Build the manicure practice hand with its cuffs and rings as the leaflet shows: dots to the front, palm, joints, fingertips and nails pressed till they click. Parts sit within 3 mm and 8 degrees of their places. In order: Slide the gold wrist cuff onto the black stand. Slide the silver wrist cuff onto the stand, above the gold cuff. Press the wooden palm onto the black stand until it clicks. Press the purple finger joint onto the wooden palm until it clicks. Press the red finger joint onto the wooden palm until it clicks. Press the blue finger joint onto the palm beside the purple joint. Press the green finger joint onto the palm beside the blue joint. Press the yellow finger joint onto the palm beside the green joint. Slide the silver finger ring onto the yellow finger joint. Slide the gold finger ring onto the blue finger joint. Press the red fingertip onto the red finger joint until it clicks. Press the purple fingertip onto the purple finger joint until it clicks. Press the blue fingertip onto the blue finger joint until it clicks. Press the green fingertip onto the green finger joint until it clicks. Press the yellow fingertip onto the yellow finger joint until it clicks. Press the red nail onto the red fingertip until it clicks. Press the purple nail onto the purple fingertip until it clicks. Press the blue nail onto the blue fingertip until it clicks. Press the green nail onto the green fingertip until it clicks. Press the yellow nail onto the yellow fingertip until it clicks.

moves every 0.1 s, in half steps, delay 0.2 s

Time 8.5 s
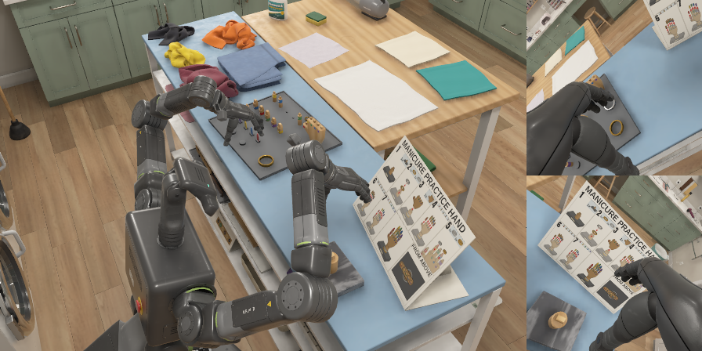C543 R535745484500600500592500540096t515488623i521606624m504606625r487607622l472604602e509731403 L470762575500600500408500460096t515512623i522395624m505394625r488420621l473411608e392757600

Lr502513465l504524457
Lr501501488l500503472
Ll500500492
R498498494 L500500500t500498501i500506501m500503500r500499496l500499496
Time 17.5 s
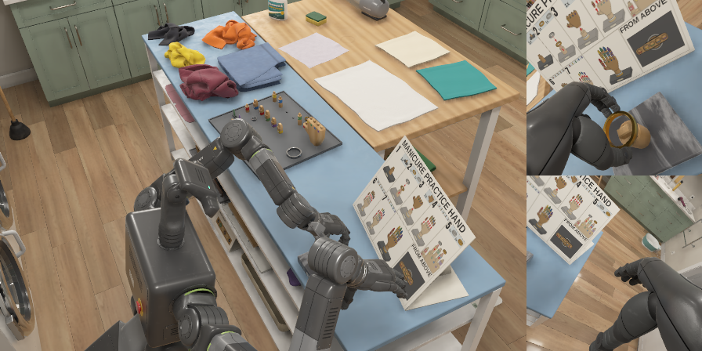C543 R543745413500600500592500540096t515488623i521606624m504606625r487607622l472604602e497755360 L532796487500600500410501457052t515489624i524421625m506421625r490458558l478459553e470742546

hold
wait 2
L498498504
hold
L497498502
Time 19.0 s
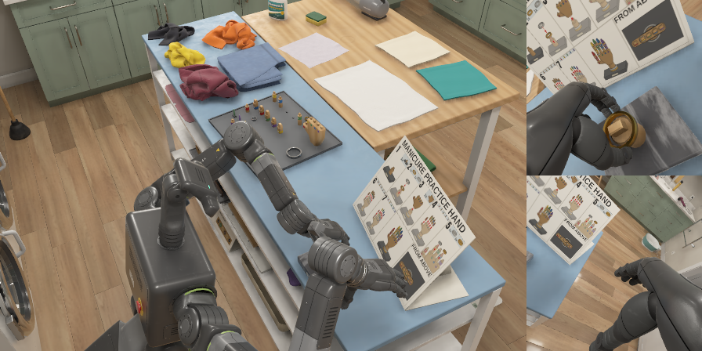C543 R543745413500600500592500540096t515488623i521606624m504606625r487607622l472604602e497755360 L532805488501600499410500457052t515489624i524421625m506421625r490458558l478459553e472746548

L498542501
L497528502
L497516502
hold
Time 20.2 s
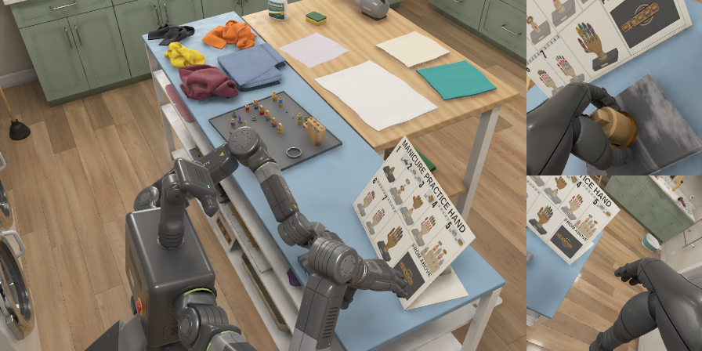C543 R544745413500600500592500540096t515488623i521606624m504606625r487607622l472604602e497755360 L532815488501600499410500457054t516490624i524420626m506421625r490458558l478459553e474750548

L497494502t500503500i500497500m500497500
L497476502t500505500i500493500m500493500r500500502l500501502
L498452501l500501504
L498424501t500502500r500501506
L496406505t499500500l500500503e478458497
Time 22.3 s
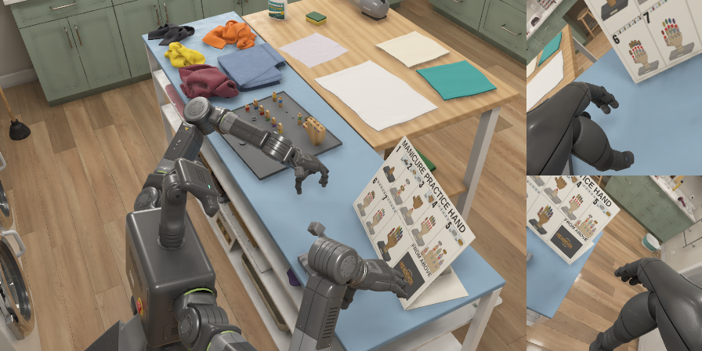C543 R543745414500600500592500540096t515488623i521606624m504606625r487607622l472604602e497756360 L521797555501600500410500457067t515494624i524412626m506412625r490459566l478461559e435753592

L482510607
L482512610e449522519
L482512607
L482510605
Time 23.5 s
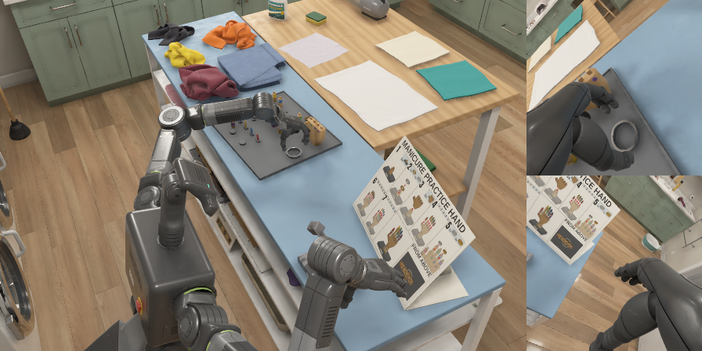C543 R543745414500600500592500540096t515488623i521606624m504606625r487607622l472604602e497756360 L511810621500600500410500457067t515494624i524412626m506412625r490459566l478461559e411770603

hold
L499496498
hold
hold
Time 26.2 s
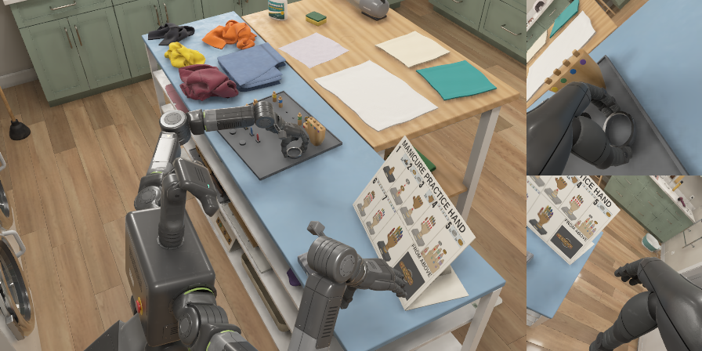C543 R543745414500600500592500540096t515488623i521606624m504606625r487607622l472604602e497756360 L511819623501600500410501457053t515488625i524420626m507420626r490460563l479461556e410773604

L506450452r500500497l500499498
L510452419e509474495
L515460398e518472494
L516468389i500503500r500499498l500499499e525474493
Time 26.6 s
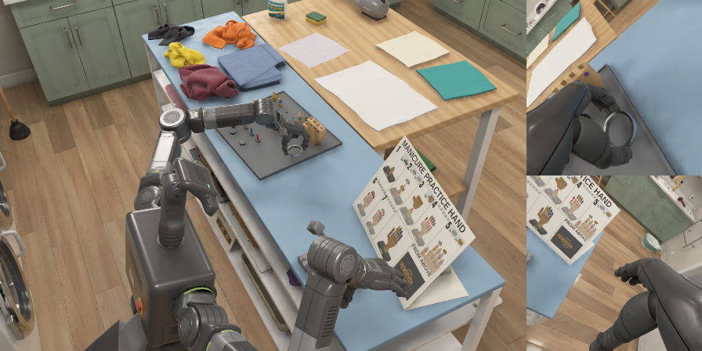C543 R543745414500600500592500540096t515488623i521606624m504606625r487607622l472604602e497756360 L512812616501600500410501457053t515488625i523421625m507420625r490460560l479460554e411771604

L514478388e531478491
L515478385e539474488
L514480388r500499499l500500499e545474486
L514480388e551472481
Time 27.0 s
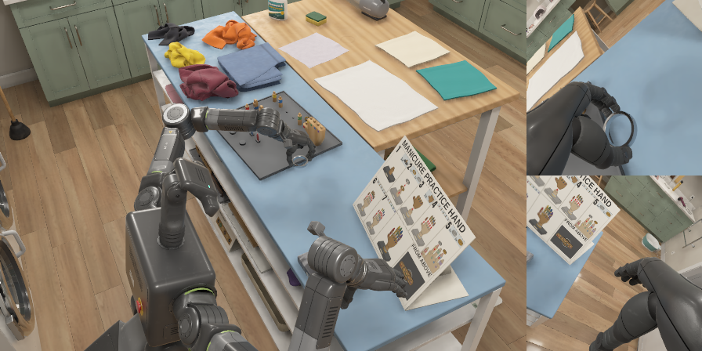C543 R543745414500600500592500540096t515488623i521606624m504606625r487607622l472604602e497756360 L516806590501600500410501457053t515488625i524421625m507420625r490459558l478459553e417764601

L516480387e556470477
L514482388e559468472
L516478387
L514480388
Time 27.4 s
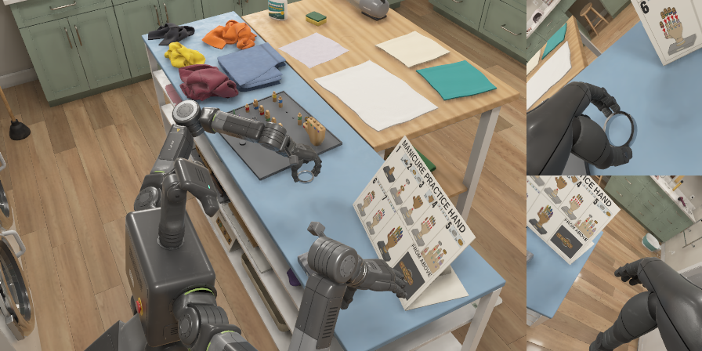C543 R544745414500600500592500540096t515488623i521606624m504606625r487607622l472604602e497756360 L520802566501600500410501457053t515488625i524421625m507420625r490458557l478459552e429758597

L515480385
L514480388e566466449
L516480389e566466441
L514480391e565468434
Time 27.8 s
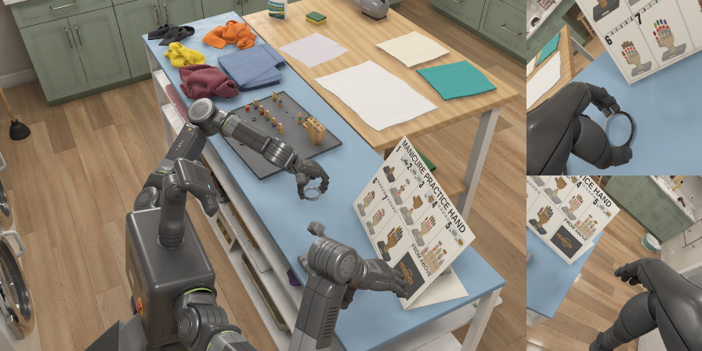C543 R543745413500600500592500540096t515488623i521606624m504606625r487607622l472604602e497756360 L523799545501600500410501457053t515488625i524421625m507420625r490458557l478459552e440753590

L513482389497500500500e560470431
L514478388
L514480391
L514482391
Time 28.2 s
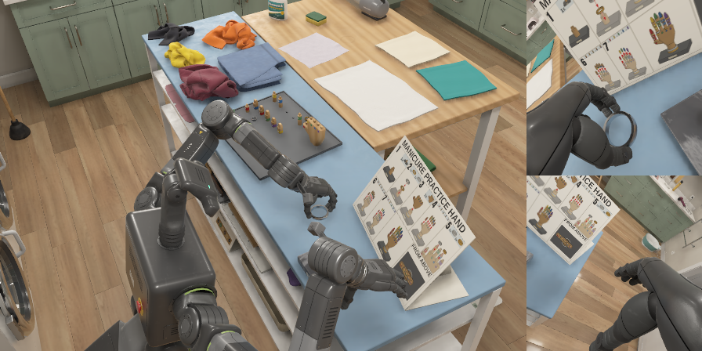C543 R544745413500600500592500540096t515488623i521606624m504606625r487607622l472604602e497756360 L527795518501600499410500457053t515488625i524421625m507420625r490458557l478459552e457744572

L514488391e549484409
L514496393e545488407
L509510417e533498429
L504522446
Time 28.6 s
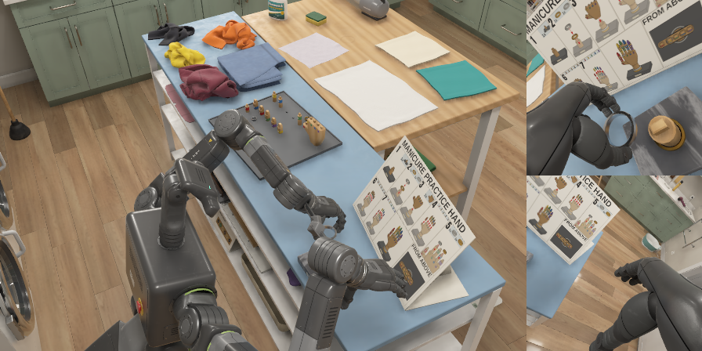C543 R543745413500600500592500540096t515488623i521606624m504606625r487607622l472604602e497755360 L531793495501600500410500457053t515488625i524421625m507420625r490458557l478459552e467741553

L502520476
hold
hold
hold
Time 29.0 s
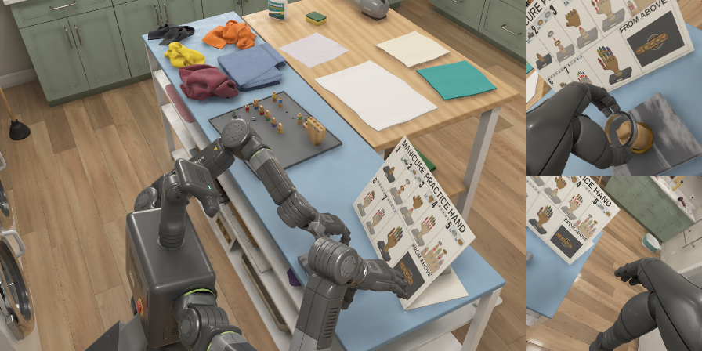C543 R544745414500600500592500540096t515488623i521606624m504606625r487607622l472604602e497755360 L532796488501600499410500457053t515488625i524421625m507420625r490458557l478459552e470742547

hold
hold
L497498502
hold
hold
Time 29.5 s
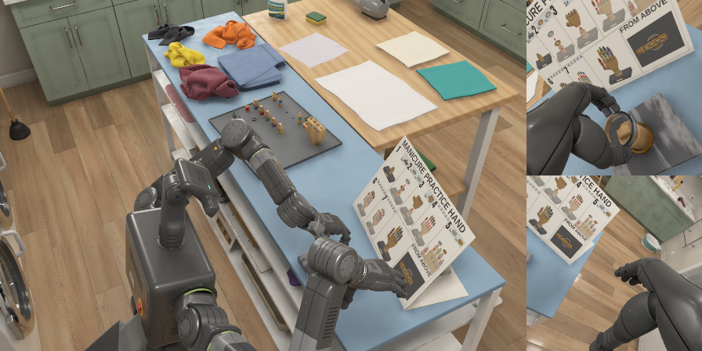C543 R543745413500600500592500540096t515488623i521606624m504606625r487607622l472604602e497755360 L532796488501600499410500457053t515488625i524421625m507420625r490458557l478459552e470742548

Lt501492499m499505499
hold
hold
L498512501501500502500
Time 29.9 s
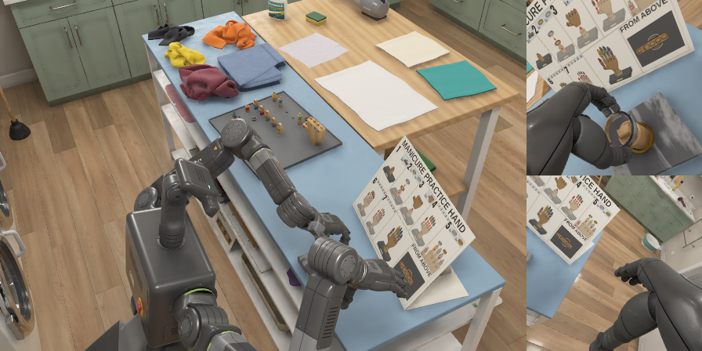C543 R543745413500600500592500540096t515488623i521606624m504606625r487607622l472604602e497755360 L532796488501600499410500457052t516488625i524420625m506421625r490458557l478459552e470742548

L498528501504500502500
L497540500
L497542500500500500500
L497546500
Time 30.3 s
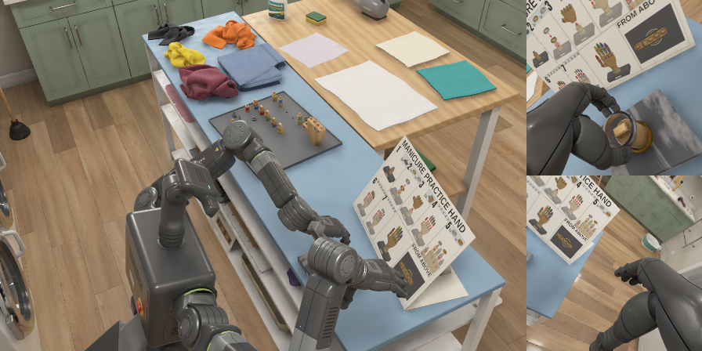C543 R543745413500600500592500540096t515488623i521606624m504606625r487607622l472604602e497755360 L532801488500600501410500457052t516488624i524420625m506421625r490458557l478459552e472745547

L497546500
L497534500
L497520502e505506494
L497508502
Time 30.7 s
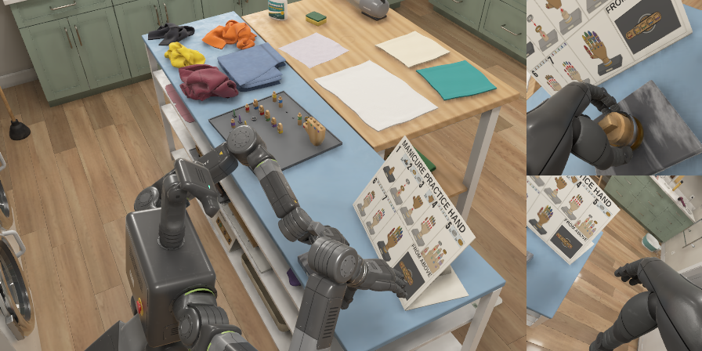C543 R544745413500600500592500540096t515488623i521606624m504606625r487607622l472604602e497755360 L532811487500600501410500457052t516488624i524420625m506421625r490458557l478459552e474749547

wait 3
L498498501t499496500i500502500m500502500
L498496501t500499500i500500501m500500501
Lt500501500i500499500m500499500
Lt500502500i500498500m500498500
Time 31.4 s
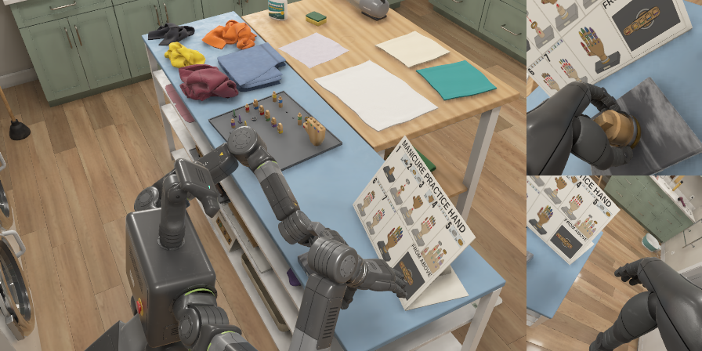C543 R543745413500600500592500540096t515488623i521606624m504606625r487607622l472604602e497755360 L532812488500600501410500457054t516489625i524420626m506420626r490458557l478459552e474749547

Lt500502500i500497499m500498499
L497494500t500503500i500497500m500497500
L497476500t500505500i500494500m500493500r500501502l500501502
L497452500t500504500r500501504l501503503
L497424502l501501505
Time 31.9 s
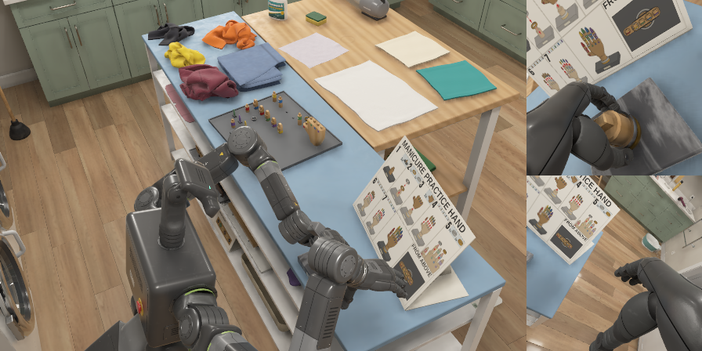C543 R543745413500600500592500540096t515488623i521606624m504606625r487607622l472604602e497755360 L532812488500600501410500457059t516491625i524417625m506417625r490458557l478459552e474749547

L499408508t500497500i500503500m501504500r500501507l501500506e478458497
L498416537t500490500i500510500m501510500e472464519
L497438571t500488500i500512500m500512500
L497464598500498500500t499490500i500505500m500505500
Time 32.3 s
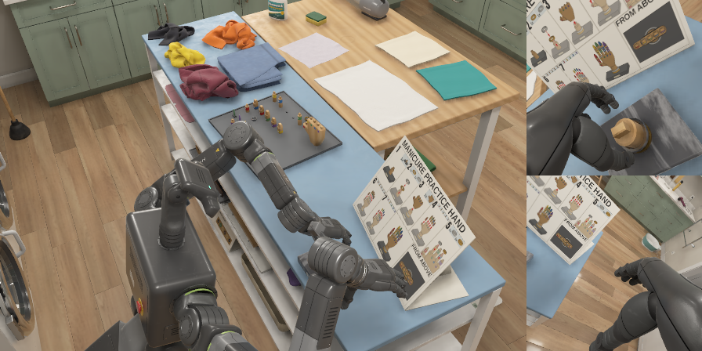C543 R543745413500600500592500540096t515488623i521606624m504606625r487607622l472604602e497755360 L532798488500600500410500457066t515494625i524413625m506413625r490460562l479461557e471743547

L499480607t499497500i500504500m500505500
L499490610500498500500t500497500m500503500e462512572
L499494610500498500500i500503500r500500499e457510569
L499496610500498500500t500499500i500501500r499500500e455512565
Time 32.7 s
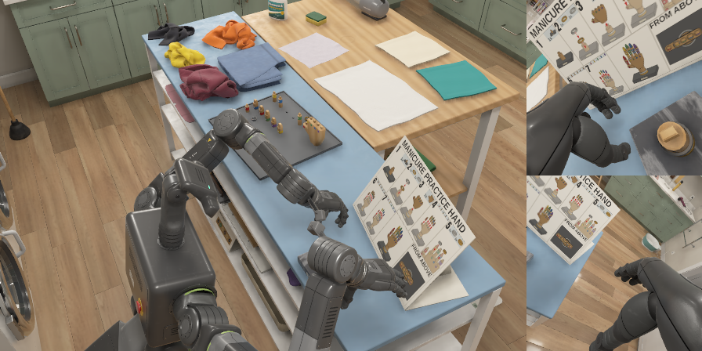C543 R543745414500600500592500540096t515488623i521606624m504606625r487607622l472604602e497755360 L532789509500600500410500456043t515483625i524424625m506424625r490460566l479461560e461742564

L499496610500498500500
L497496608500498500500
L497498611500498500500
L499498610500498500500
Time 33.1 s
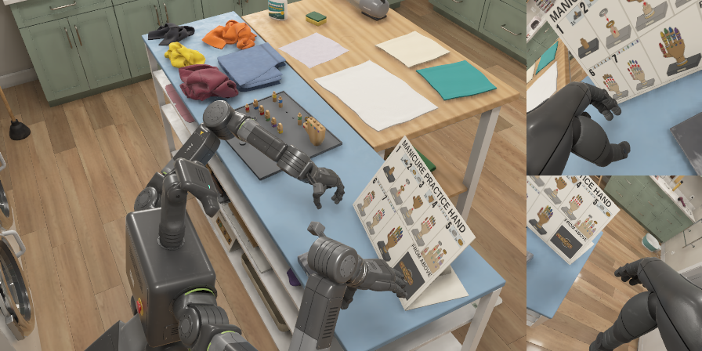C543 R543745413500600500592500540096t515488623i521606624m504606625r487607622l472604602e497756360 L532788532500600500411500455040t515481625i524426625m506426625r490460566l479461560e452746578

L497496608500498500500e461516538
L497496608500498500500e462512532
L497494608502498499500
L499498607502498499500
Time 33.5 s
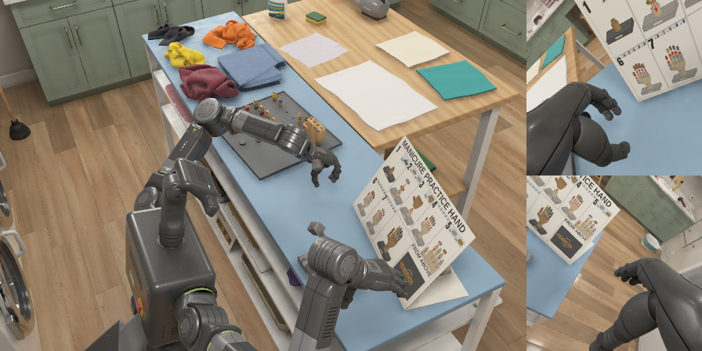C543 R543745414500600500592500540096t515488623i521606624m504606625r487607622l472604602e497756360 L532788555499600500411499454040t515481625i524426625m506426625r490460566l479461560e442750587

L499498610
L498496612500498500500
L497496608e479516516
L499496610499496498500e486510511
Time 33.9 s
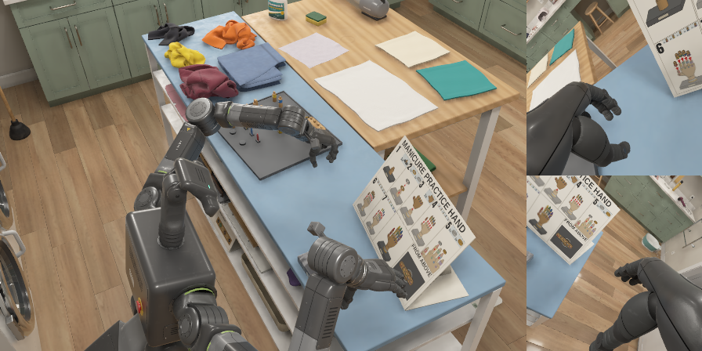C543 R543745413500600500592500540096t515488623i521606624m504606625r487607622l472604602e497756360 L532788575500600500412500453040t515481625i524426625m506426625r490460566l479461560e438754591

L497496608
L499498610502498499500
L499498610502498499500
L499498610
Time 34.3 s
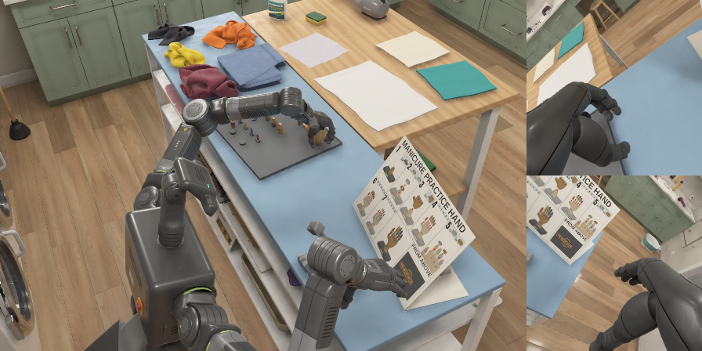C543 R543745413500600500592500540096t515488623i521606624m504606625r487607622l472604602e496755360 L532787601500600499413499451040t515481625i524426625m506426625r490460566l479461560e434758594

L499500607502498499500
L499504604502498499500
L500510598
L499522577
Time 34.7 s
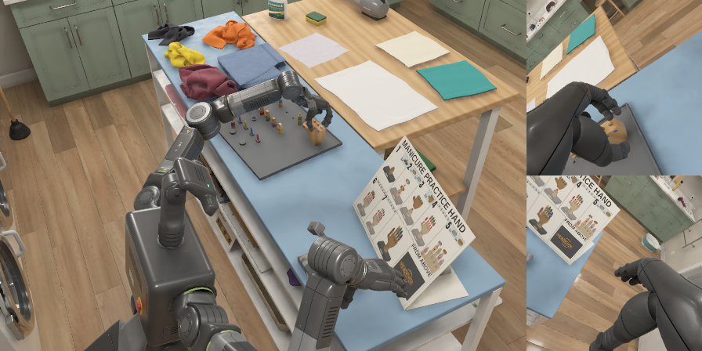C543 R543745414500600500592500540096t515488623i521606624m504606625r487607622l472604602e496755360 L533788624500600500413500450040t515481625i524426625m506426625r490460566l479461560e439761593

L498530550502498499500
L497520522
L498506507
hold
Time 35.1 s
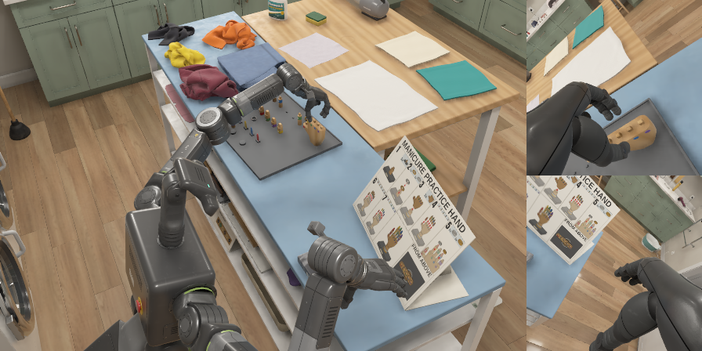C543 R543745414500600500592500540096t515488623i521606624m504606625r487607622l472604602e496755360 L532793639500600500414500449040t515481625i524426625m506426625r490460566l479461560e445764591

hold
hold
hold
L499496498
L499496496
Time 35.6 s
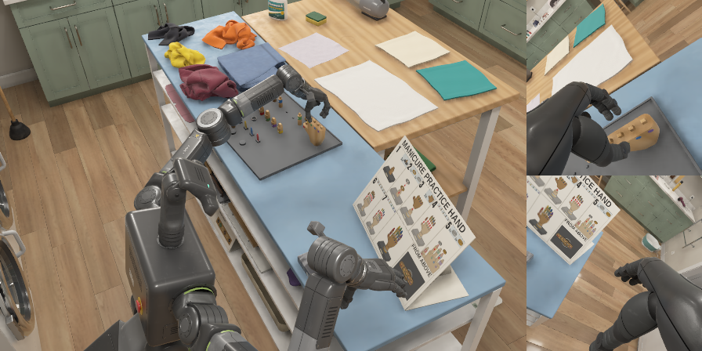C543 R543745414500600500592500540096t515488623i521606624m504606625r487607622l472604602e496755360 L533793639500600500414500449040t515481625i524426625m506426625r490460566l479461560e445764591

hold
L497498500
hold
hold
L496520498e493504508
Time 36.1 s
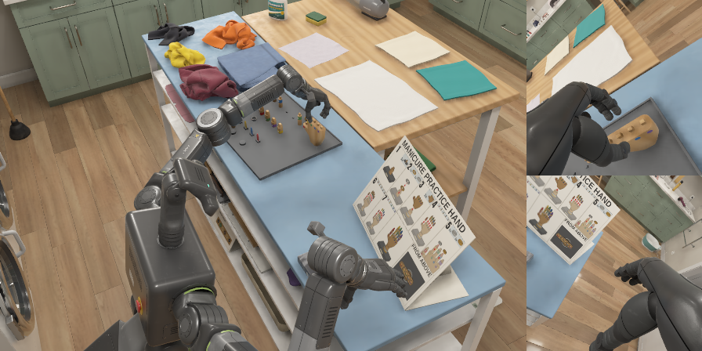C543 R543745414500600500592500540096t515488623i521606624m504606625r487607622l472604602e496755360 L533793639500600500414500449040t515481625i524426625m506426625r490460566l479461560e445764591

L494540499
L494548502
L496542501t500497500i500503500m500503500
L497528500t500495500i500505500m500505500
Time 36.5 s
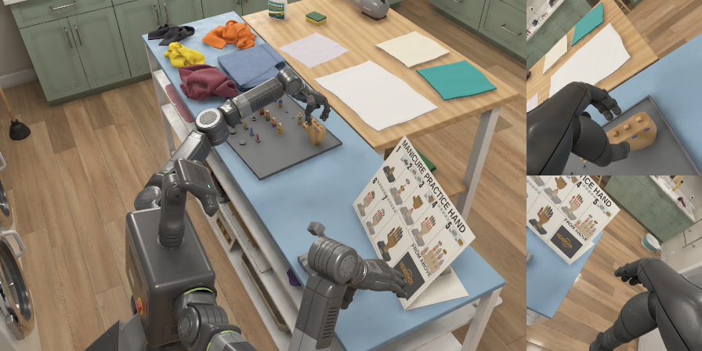C543 R543745414500600500592500540096t515488623i521606624m504606625r487607622l472604602e497756360 L532799639500600500414500449040t515481625i524426625m506426625r490460566l479461560e442766593

L497512500t500495500i500505500m500505500
Lt500495500i500505500m500505500
Lt500495500i500505500m500505500
Lt500495500i500505500m500505500
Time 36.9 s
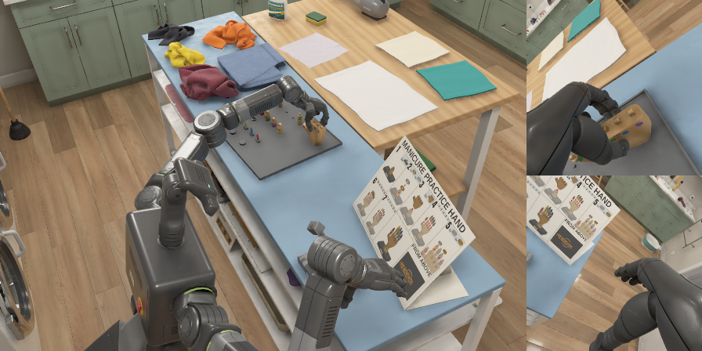C543 R543745414500600500592500540096t515488623i521606624m504606625r487607622l472604602e497756360 L532804639500600500414500449032t515477625i524430625m506430625r490460566l479461560e441768594

Lt500498499i500501499m500501499
Lt501483495i499508498m500507497r500499499l500500499
Lt503468488i498515495m499514494r501500497l500500497
Lt505459481i497520493m499520491
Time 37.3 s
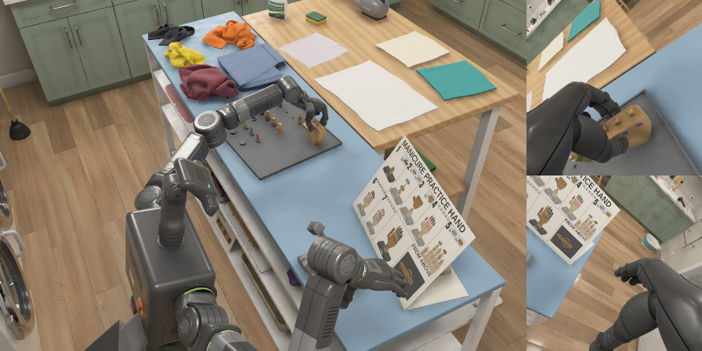C543 R543745414500600500592500540096t515488623i521606624m504606625r487607622l472604602e497756360 L532804639500600500414500449026t515475625i524434625m506434625r490460566l479461560e441768594

Lr500500497l501500497
Li496521492m499520491r500500497
L497494500r500500497l501499498
L499478498r500500497l500500498
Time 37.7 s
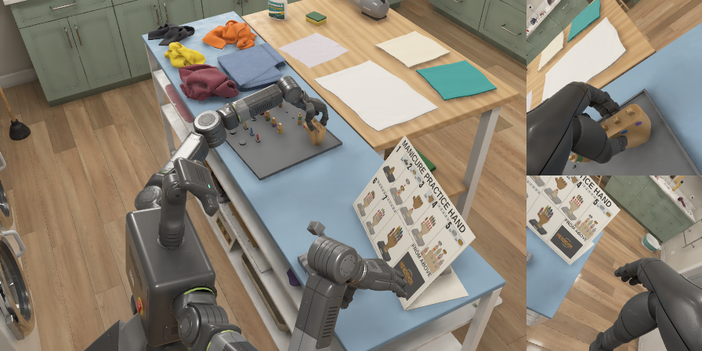C543 R543745414500600500592500540096t515488623i521606624m504606625r487607622l472604602e497756360 L532804639500600500414500449022t515472624i524434625m507434625r490460562l479460556e441768594

L498460491
L498448464i498522492r500499497l500500498
L496446432500502500500
L498454408e472468506
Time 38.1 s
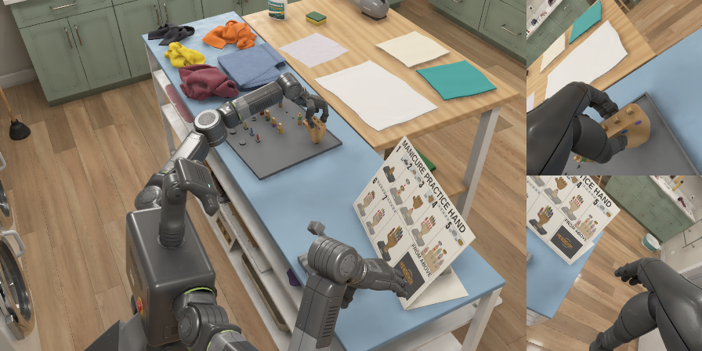C543 R543745414500600500592500540096t515488623i521606624m504606625r487607622l472604602e497756360 L532798636500600500414500449022t515472624i522434625m506434625r490460559l479460553e440766594

L496466397r499499499l500499499
L495478392498502501500
L497480391
L498482390498502501500r500499499l500499499
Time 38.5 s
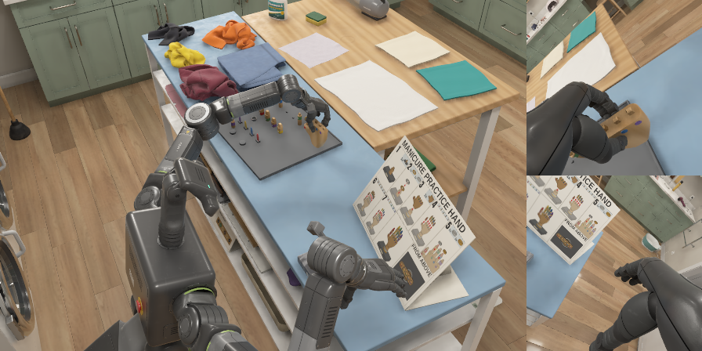C543 R543745414500600500592500540096t515488623i521606624m504606625r487607622l472604602e497756360 L532791615500600500413501450022t515472624i522434625m506434625r490459557l478459552e434760595

L497482388e501480492
L498482390500502500500e510476487
L498482390500504500500e513476485
L497482391e521476481
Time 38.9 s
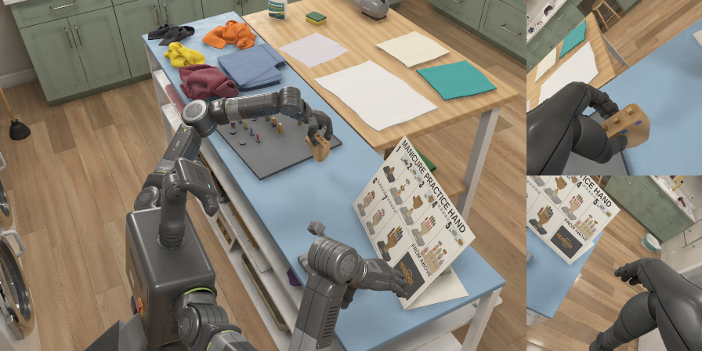C543 R543745414500600500592500540096t515488623i521606624m504606625r487607622l472604602e497756360 L532788592500600500413500451022t515472624i522434625m506434625r490458556l478458551e434756594

L496482390498502501500e526476478
L497482391498502501500e529472472
L497484391
L498482390500502500500
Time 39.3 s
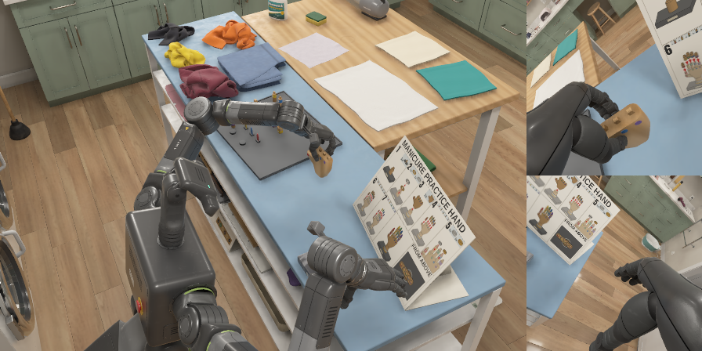C543 R543745413500600500592500540096t515488623i521606624m504606625r487607622l472604602e497756360 L532785569500600500412500453022t515472624i522434625m506434625r490458556l478458551e439751590

L498482393500502500500t504461482r500499500
L497482391e539470455
L495482392498502501500e538468451
L495482392e538468445
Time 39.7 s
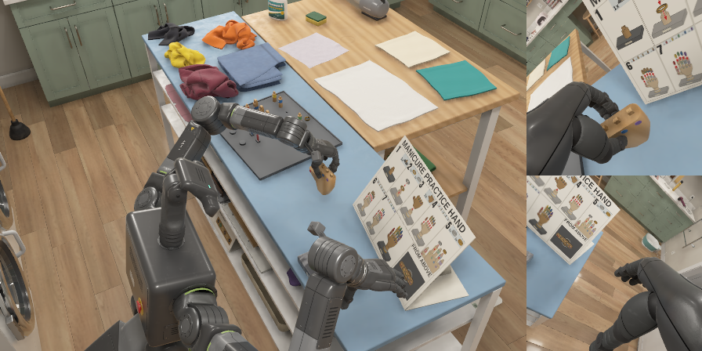C543 R543745413500600500592500540096t515488623i521606624m504606625r487607622l472604602e497756360 L532781546500600500411500454022t515472624i522434625m506434625r490457556l478458551e447745581

L497482394500504500500
L497484391
L497482391
L497482391
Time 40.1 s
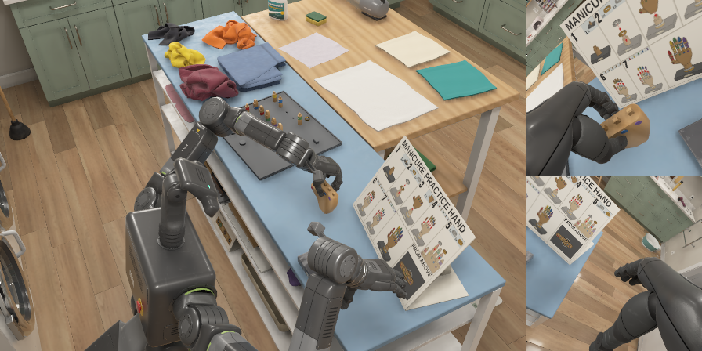C543 R543745413500600500592500540096t515488623i521606624m504606625r487607622l472604602e497756360 L532779526500600500410500455022t515472624i522434625m506434625r490457556l478458551e453740573

L497486391500502500500e537480421
L497492394499504498500e530480421
L495498402
L495512425
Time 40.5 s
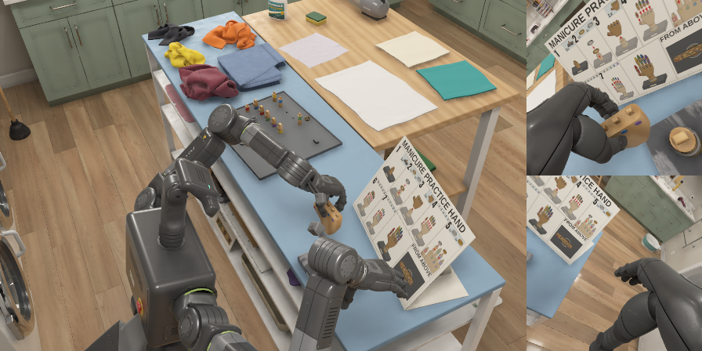C543 R543745413500600500592500540096t515488623i521606624m504606625r487607622l472604602e497755360 L532776502500600501410500456022t515472624i522434625m506434625r490457556l478458551e461736557

L496522452
L499518478
L498506494
hold
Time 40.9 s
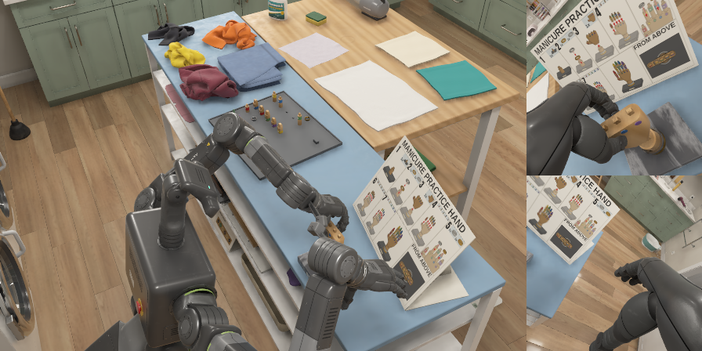C543 R544745413500600500592500540096t515488623i521606624m504606625r487607622l472604602e497755360 L532780488500600500410500457022t515472624i522434625m506434625r490457556l478458551e467735545

hold
hold
hold
L497496502t503462482i499522492
hold
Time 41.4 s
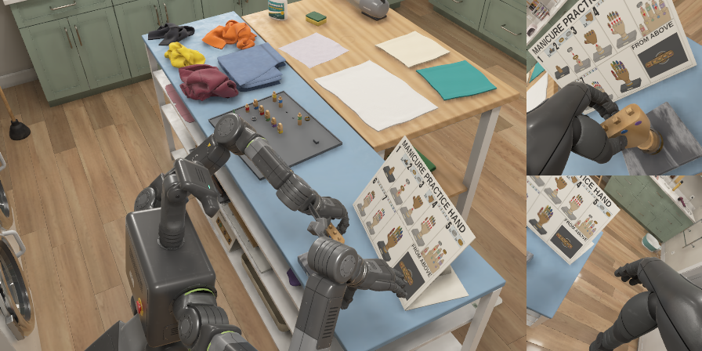C543 R543745413500600500592500540096t515488623i521606624m504606625r487607622l472604602e497755360 L532780487500600500410500457022t515472624i522434625m506434625r490457556l478458551e467735545

L495496504
Lt505461482i496519493m498522490
hold
hold
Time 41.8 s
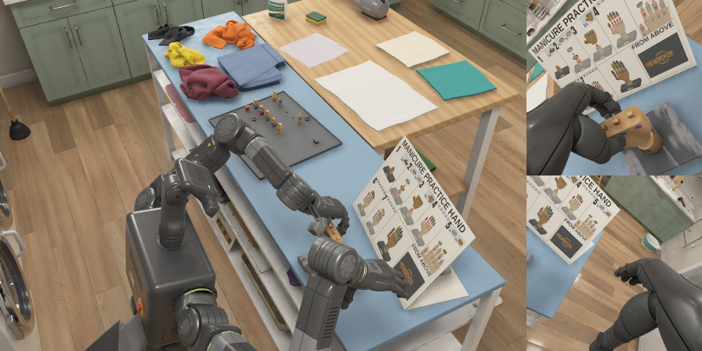C543 R543745413500600500592500540096t515488623i521606624m504606625r487607622l472604602e497755360 L532780488500600500410500457022t512472624i526436625m507434625r490457556l478458551e467735545

L498498501500488500500t508461482m501521490
L498500504502476499500
L498502501502482499500
L498502501
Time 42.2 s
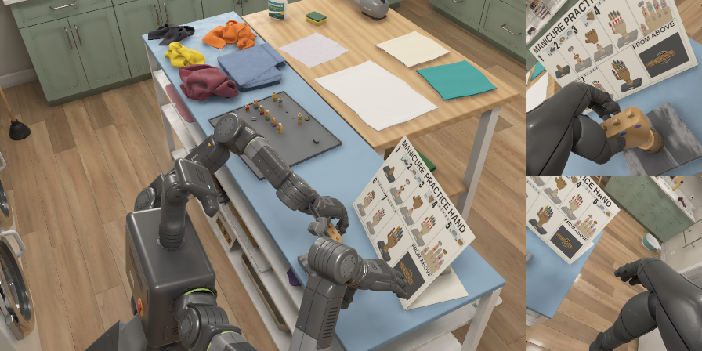C543 R543745414500600500592500540096t515488623i521606624m504606625r487607622l472604602e497755360 L532780488500600500412500452022t513472624i525436625m505434625r490457556l478458551e467735543

L497504502
L497506502500500500500
L496506501
L497508500
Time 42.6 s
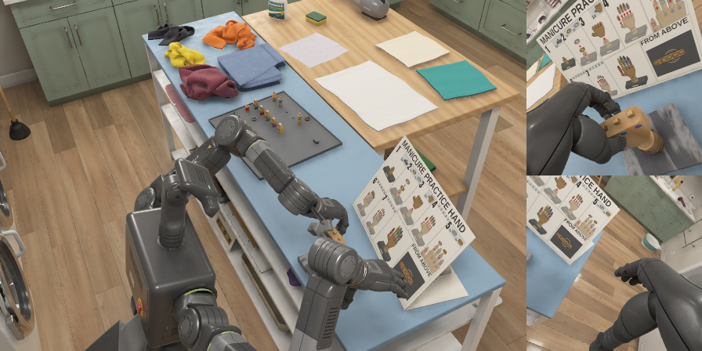C543 R543745413500600500592500540096t515488623i521606624m504606625r487607622l472604602e497755360 L532781488500600501415501447022t513472624i525436625m506434625r490457556l478458551e467735542

L497508500
L496510501
L497516502t508461482i496520493
L500520503
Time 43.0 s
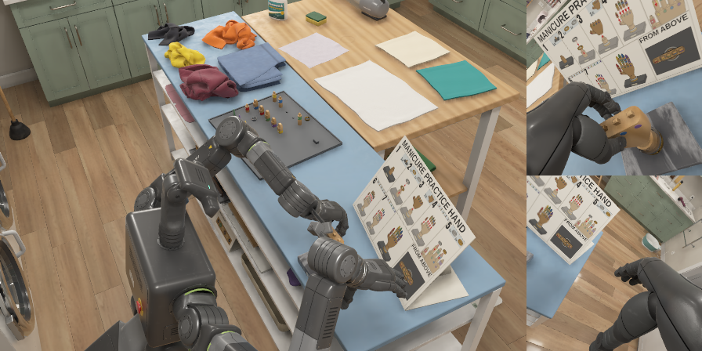C543 R543745413500600500592500540096t515488623i521606624m504606625r487607622l472604602e497755360 L532784488500600501415501447022t513472624i525436625m506434625r490457556l478458551e468736543

L500522503e515524503
L498520501e517526502
L500524503t509460481i496519492
L500530503
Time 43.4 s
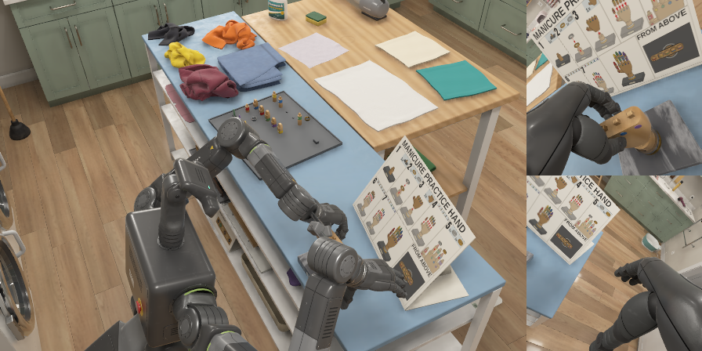C543 R543744413500600500592500540096t515488623i521606624m504606625r487607622l472604602e497755360 L532786488501600501415501448022t513472624i525436625m506434625r490457556l478458551e470739544

Lt507460481m499520491
L500528503
hold
hold
